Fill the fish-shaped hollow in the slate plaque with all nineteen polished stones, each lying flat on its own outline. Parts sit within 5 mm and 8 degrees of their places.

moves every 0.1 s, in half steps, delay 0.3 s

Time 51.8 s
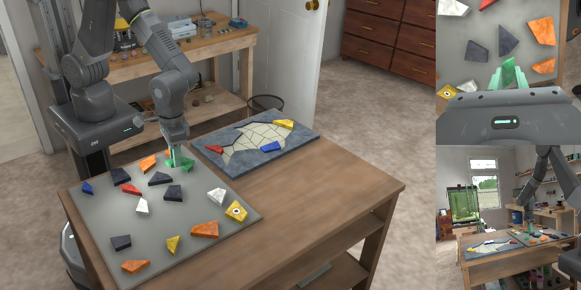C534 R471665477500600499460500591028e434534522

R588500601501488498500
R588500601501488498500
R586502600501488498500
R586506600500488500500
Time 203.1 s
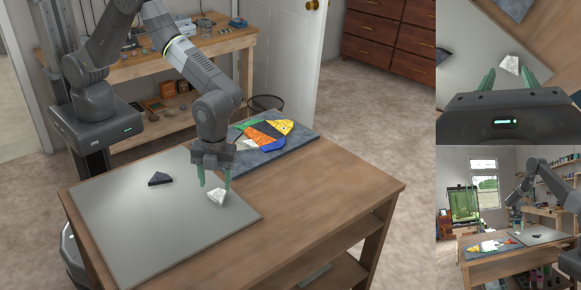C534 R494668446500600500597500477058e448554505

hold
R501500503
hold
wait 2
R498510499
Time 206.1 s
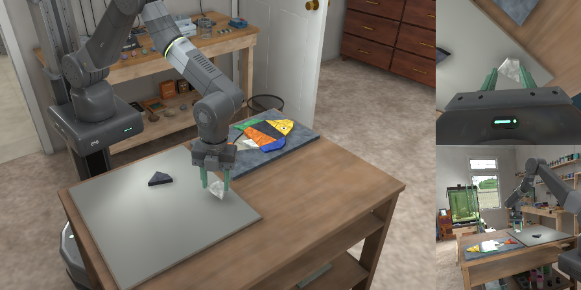C534 R495669449500600500599501485049e449553506

R517486563501430498500
R518490561500430500500
R518494561500430500500
R520496562500430500500
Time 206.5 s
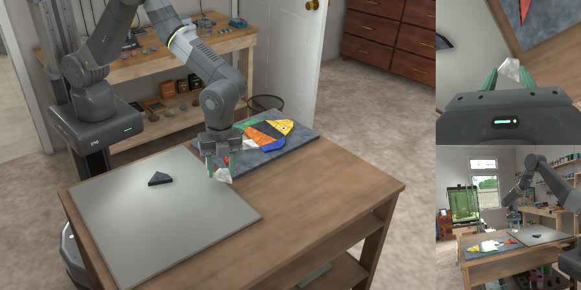C534 R499666459500600500596500526049e449550512

R518496561500430500500
R518496561500428500500
R518498561501428498500
R518498561501430498500
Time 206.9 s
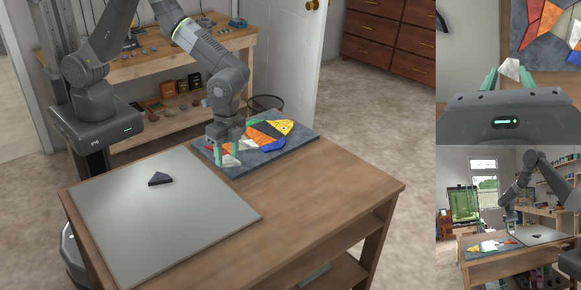C534 R504665474500600500565500576049e451546522

R517498563500430500500
R517498563500430500500
R518500561500430500500
R517502558500430500500
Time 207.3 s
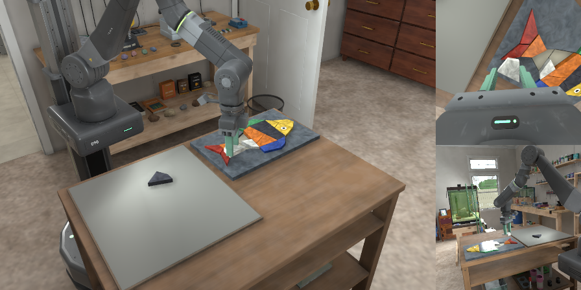C534 R508665486500600500523500597049e452545527

R518504561500430500500
R518506561501430498500
R516508560501430498500
R516510557502432501500
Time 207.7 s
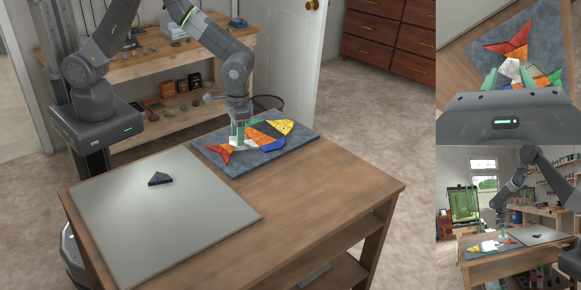C534 R513665501500600500464500593049e454544536

R514512549500442500500
R510514537500460500500
R503512521500476500500
R500508507
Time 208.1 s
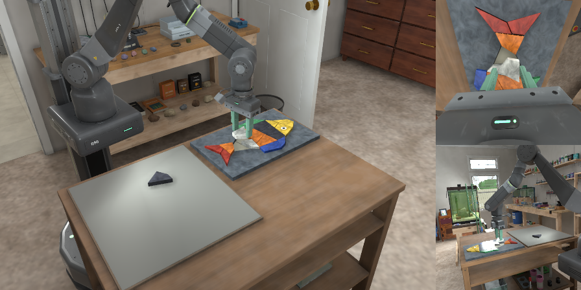C534 R516667512500600500426500567049e456544541

hold
hold
hold
R497498501
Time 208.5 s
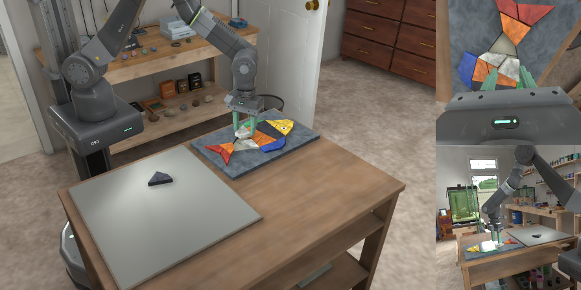C534 R518670517500600500414500550049e458546544

hold
R496498500
hold
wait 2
R497500501
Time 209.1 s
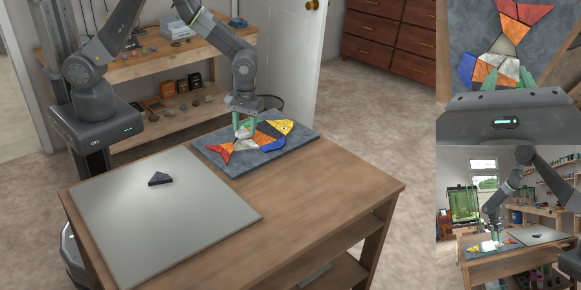C534 R518670517500600500414500551049e458546544

R499504502
R499508502500498500500
R500508500
R498506499
R498504499
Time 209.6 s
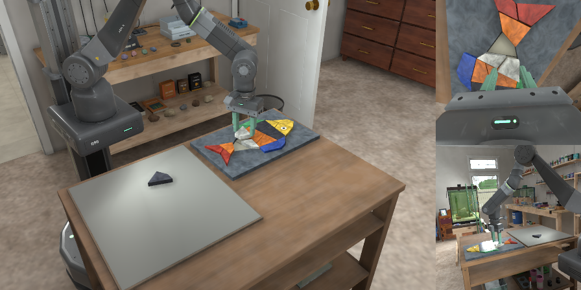C534 R518672517500600500414500550049e459547544

R500502500
R500502500
R500502500
R498504499
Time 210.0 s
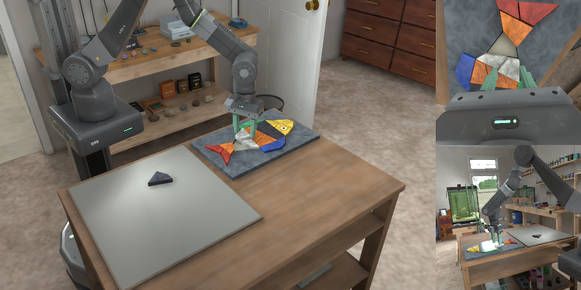C534 R518673517500600500413500550049e459547544

R498504499
R497502501
R497500501
R496500502
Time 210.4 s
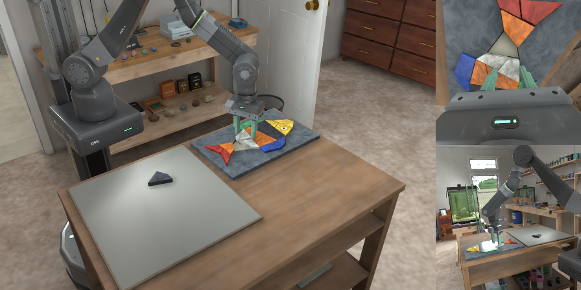C534 R519674517500600500413500550049e460548543

hold
hold
hold
R497496501500500500526
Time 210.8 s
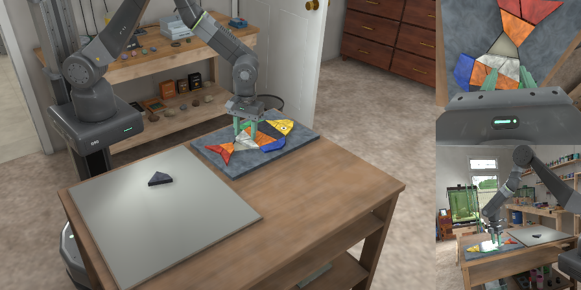C534 R519675517500600500413500550049e460548543

hold
hold
hold
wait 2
R497490501
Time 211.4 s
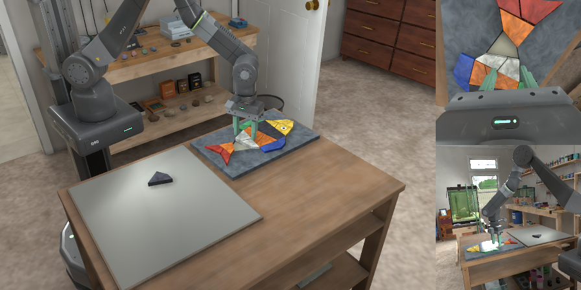C534 R519675517500600500413500550063e460548544

R497476501
R492468495501506498500
R479468484501518498500
R460472470500532500500
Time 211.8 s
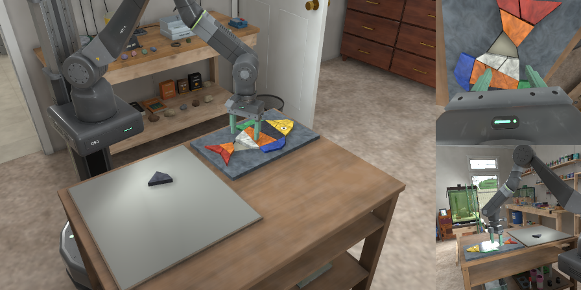C534 R518673517500600500413500550075e460548544

R439476454500550500500
R425478443500562500500
R419482437500566500500
R419490437500568500500
